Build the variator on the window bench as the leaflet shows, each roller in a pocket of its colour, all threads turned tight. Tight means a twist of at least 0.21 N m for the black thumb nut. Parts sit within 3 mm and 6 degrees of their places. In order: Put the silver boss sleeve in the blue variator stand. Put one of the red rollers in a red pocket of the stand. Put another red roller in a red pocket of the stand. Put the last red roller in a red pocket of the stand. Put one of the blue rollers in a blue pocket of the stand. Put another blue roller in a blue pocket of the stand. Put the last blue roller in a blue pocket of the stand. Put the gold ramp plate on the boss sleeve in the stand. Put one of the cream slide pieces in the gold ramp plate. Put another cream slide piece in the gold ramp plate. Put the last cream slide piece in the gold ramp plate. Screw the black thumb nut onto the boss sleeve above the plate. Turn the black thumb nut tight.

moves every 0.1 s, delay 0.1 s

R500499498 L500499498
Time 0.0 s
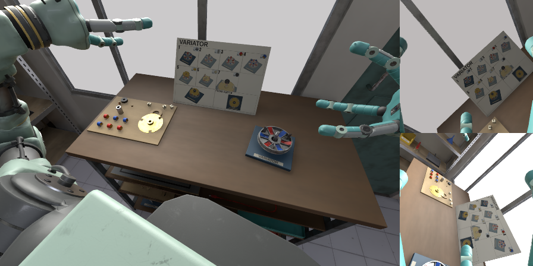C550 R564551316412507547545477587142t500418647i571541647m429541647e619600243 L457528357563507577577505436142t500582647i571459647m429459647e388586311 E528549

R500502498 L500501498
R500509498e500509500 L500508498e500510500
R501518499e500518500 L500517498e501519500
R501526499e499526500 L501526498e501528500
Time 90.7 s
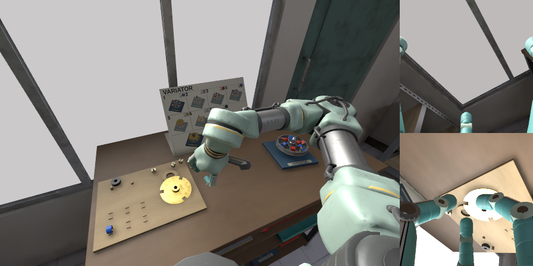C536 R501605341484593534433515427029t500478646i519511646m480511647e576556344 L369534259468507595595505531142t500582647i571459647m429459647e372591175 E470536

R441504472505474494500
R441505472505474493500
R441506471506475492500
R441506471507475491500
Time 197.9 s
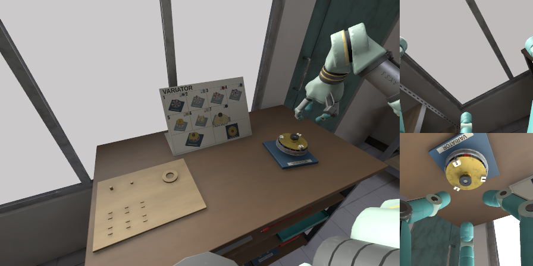C536 R593575379512594531428487569046t500469646i527515646m474516647e621553309 L369533259468507595595505531142t500582647i571459647m429459647e371591175 E470536

hold
hold
hold
R500498498
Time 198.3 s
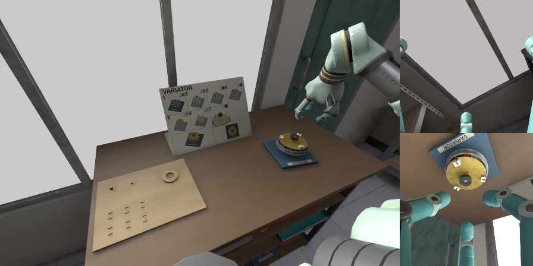C536 R593574379513594531427487568046t500469646i527515646m474516647e620552309 L369533259468507595595505531142t500582647i571459647m429459647e371591175 E470536

hold
hold
hold
hold
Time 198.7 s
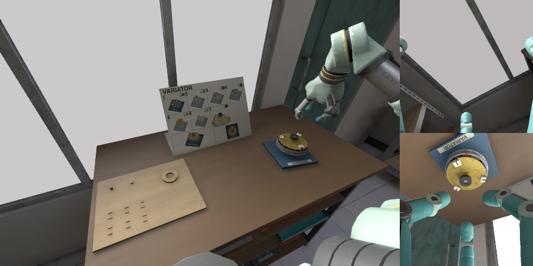C536 R593574378513594531428487568046t500469646i527515646m474516647e620552309 L369533259468507595595505531142t500582647i571459647m429459647e371591175 E470536

hold
hold
hold
hold
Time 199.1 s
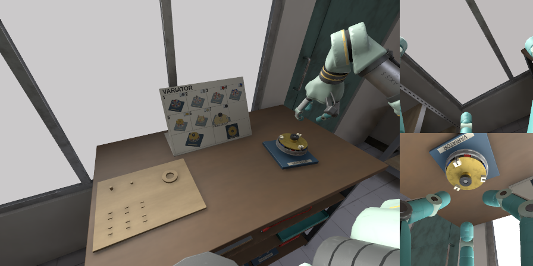C536 R593574378513594531428487568046t500469646i527515646m474516647e620552309 L369533259468507595595505531142t500582647i571459647m429459647e371591175 E470536

done
